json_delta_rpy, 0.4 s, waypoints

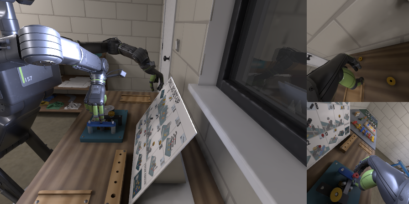R 399 -21 100, 0 -1 -100, 27 -96 1, 13, tips 15 31 124, 24 60 125, 6 59 125, -10 43 56, -22 42 51. L 564 338 123, 0 0 -100, -71 -71 0, 26, tips 15 -26 124, 24 -68 126, 7 -68 126, -10 -40 66, -21 -39 59. Base. Camera 730 -585 478, -17 89 -43, 98 21 6

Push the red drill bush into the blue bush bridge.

{"right": {"position": {"x": -0.1, "y": -0.6, "z": -5.5}, "rotation": {"roll": -0.1, "pitch": 0.0, "yaw": 0.0}, "grip": 0.00, "thumb": {"thumb_x": 0.1, "thumb_y": 6.7, "thumb_z": -1.9}, "index": {"index_x": -0.6, "index_y": -3.0, "index_z": -0.9}, "middle": {"middle_x": -0.6, "middle_y": -4.6, "middle_z": -1.8}, "ring": {"ring_x": -0.1, "ring_y": 0.2, "ring_z": -0.4}, "little": {"little_x": 0.3, "little_y": 0.0, "little_z": 0.1}}, "left": {"position": {"x": 0.0, "y": -0.2, "z": 0.1}, "grip": 0.28, "thumb": {"thumb_x": 0.0, "thumb_y": -0.1, "thumb_z": 0.0}, "index": {"index_x": 0.0, "index_y": -0.7, "index_z": 0.0}, "middle": {"middle_x": 0.0, "middle_y": -0.5, "middle_z": 0.0}, "ring": {"ring_x": -0.1, "ring_y": 0.1, "ring_z": 0.1}, "little": {"little_x": -0.5, "little_y": 0.0, "little_z": 0.0}}, "base": {"forward": -0.1, "left": -0.1, "turn_left": 0.0}}
